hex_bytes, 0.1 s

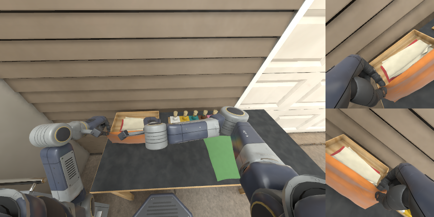R -73 478 295, -11 99 9, -14 -10 98, 0, tips 13 48 122, 16 62 124, 7 45 63, -10 43 56, -22 42 51. L -274 468 294, 10 99 10, -6 10 -99, 0, tips 15 -38 123, 17 -52 124, 7 -45 62, -10 -43 56, -22 -42 51. Base. Camera 671, 0 72 70, 100 0 0

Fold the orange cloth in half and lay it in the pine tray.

81577C817800800800FFF80080080080080080080080080080080080080080080081387781E8117FF7FFFFF800800800800800800800800800800800800800800800800800800
